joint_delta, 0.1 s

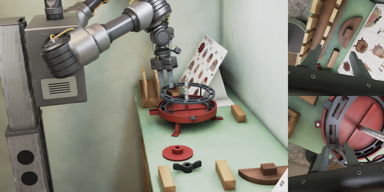R joints 111 -21 -112 78 -71 21 -32, 476 100 155, 8 -9 -99, 64 -76 12, 35. L joints 129 43 -135 97 -70 25 52, 527 408 224, -1 0 -100, 100 9 -1, 66. Torso joints 712. Base. Camera 140 -1444 676, 14 93 -34, 98 -17 -6

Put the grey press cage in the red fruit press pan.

R539589512635521493543525 L455499515479514472270500 T498 B500500501
